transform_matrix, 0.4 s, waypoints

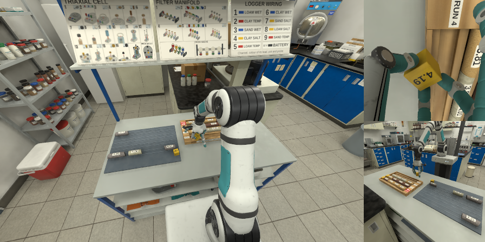R 584 -51 971, 9 -3 -100, 58 -81 8, 35, tips 0 -25 147, 89 -29 145, 15 21 146, -16 21 146, -95 -31 143. Base. Camera 24 171 1663, 72 -14 -68, -18 -98 0
matrix: 0.812 0.576 0.089 0.584 0.581 -0.814 -0.033 -0.051 0.053 0.078 -0.996 0.971; gripper: 0.035; thumb: 0.000 -0.025 0.147; index: 0.089 -0.029 0.145; middle: 0.015 0.021 0.146; ring: -0.016 0.021 0.146; little: -0.095 -0.031 0.143
base: 0.000 0.000 0.000

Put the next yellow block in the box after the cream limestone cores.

matrix: 0.566 0.812 0.141 0.623 0.823 -0.568 -0.026 -0.188 0.059 0.131 -0.990 0.969; gripper: 0.021; thumb: 0.000 -0.016 0.143; index: 0.089 -0.028 0.145; middle: 0.013 0.014 0.143; ring: -0.014 0.015 0.144; little: -0.100 -0.033 0.139
